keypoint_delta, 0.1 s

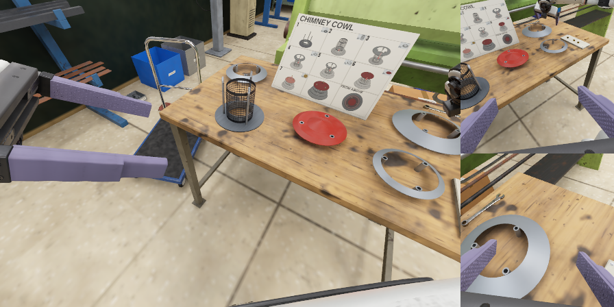R 682 355 405, 71 69 14, -2 21 -98, 128. L -115 177 188, 79 52 31, 41 -8 -91, 128. Base. Camera 474, 0 76 65, 100 0 0

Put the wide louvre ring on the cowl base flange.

R505501500501498501499503502 L500500500 B500500500
